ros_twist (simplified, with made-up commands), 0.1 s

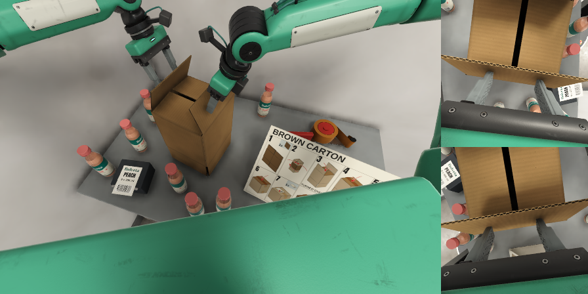R 514 -72 361, 22 26 -94, 77 -64 0, 70. L 631 67 370, -20 -26 -94, -77 64 -2, 69. Base. Head -10 58. Camera 123 -12 747, 51 -9 -85, -17 -99 0

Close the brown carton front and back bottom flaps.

right_twist: {linear: {x: 0.003, y: -0.001, z: -0.001}, angular: {x: 0.00, y: 0.00, z: 0.00}}
right_gripper: {position: 0.070}
left_twist: {linear: {x: 0.003, y: -0.001, z: -0.002}, angular: {x: 0.00, y: 0.00, z: 0.00}}
left_gripper: {position: 0.069}
cmd_vel: {linear: {x: 0.000, y: 0.000}, angular: {z: 0.00}}
head: {pan: 0.00, tilt: 0.00}
